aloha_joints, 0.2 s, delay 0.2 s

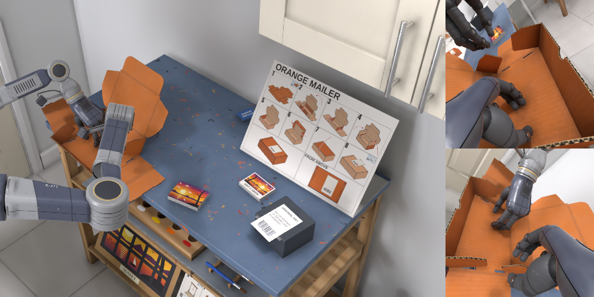R joints 42 82 -90 81 95 -48 -31, 580 -110 883, 15 1 -99, 46 88 8, 26, tips 15 26 125, 24 67 125, 6 67 125, -10 41 66, -21 39 60. L joints 10 56 -37 49 65 -83 -67, 588 48 797, 0 -1 -100, -8 100 -1, 35, tips 16 -23 124, 24 -73 125, 6 -73 125, -10 -40 65, -21 -39 59. Torso joints 507. Base. Camera -202 -1172 2039, 56 48 -68, 65 -76 0
[0.173, 0.974, -0.645, 0.863, 1.126, -1.449, -1.178, 0.36, 0.016, -0.023, 0.124, 0.024, -0.073, 0.125, 0.006, -0.073, 0.125, -0.010, -0.040, 0.065, -0.021, -0.039, 0.059, 0.729, 1.428, -1.570, 1.411, 1.654, -0.844, -0.533, 0.27, 0.015, 0.026, 0.125, 0.024, 0.067, 0.125, 0.006, 0.067, 0.125, -0.010, 0.041, 0.066, -0.021, 0.039, 0.060, 0.507, 0.000, 0.000, 0.000]

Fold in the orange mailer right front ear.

[0.172, 0.967, -0.652, 0.852, 1.114, -1.442, -1.184, 0.40, 0.016, -0.020, 0.124, 0.024, -0.073, 0.125, 0.006, -0.073, 0.125, -0.010, -0.040, 0.065, -0.021, -0.039, 0.059, 0.613, 1.403, -1.485, 1.195, 1.806, -1.059, -0.958, 0.27, 0.015, 0.026, 0.124, 0.023, 0.068, 0.125, 0.006, 0.067, 0.124, -0.010, 0.041, 0.067, -0.021, 0.039, 0.059, 0.507, 0.000, 0.000, 0.000]
